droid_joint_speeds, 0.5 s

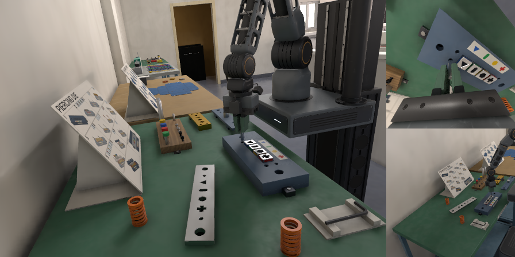R joints -32 18 135 0 27 -12, 329 171 89, 0 0 -100, -71 71 0, 8. Torso joints 569. Base. Camera 592 870 371, -14 -93 -34, -98 19 -11

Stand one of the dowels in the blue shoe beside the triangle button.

[0.00, 0.06, 0.00, 0.00, -0.05, -0.02, 1.00, 0.000, 0.000, 0.000, 0.000]
